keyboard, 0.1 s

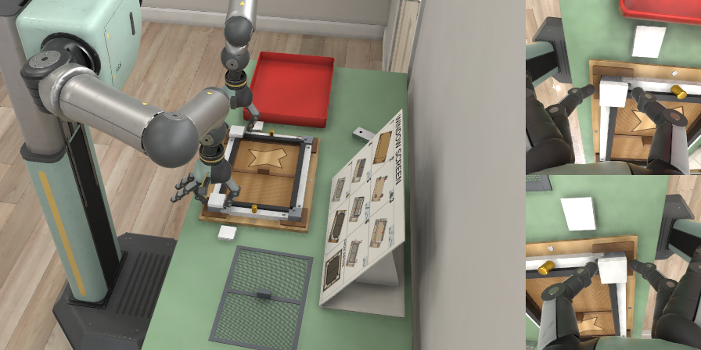R -123 1133 1081, 0 100 0, -99 0 15, 44, tips 0 -32 145, 23 103 129, 0 30 146, -23 103 129. L -76 1130 1377, 0 100 0, 99 0 -15, 51, tips 0 35 145, 23 -102 129, 0 -34 146, -23 -102 129. Base. Camera 2025, 0 69 72, 100 0 0

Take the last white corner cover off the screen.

R> x9 thumb 0 1 0 middle 0 -2 0 L> f1 x9
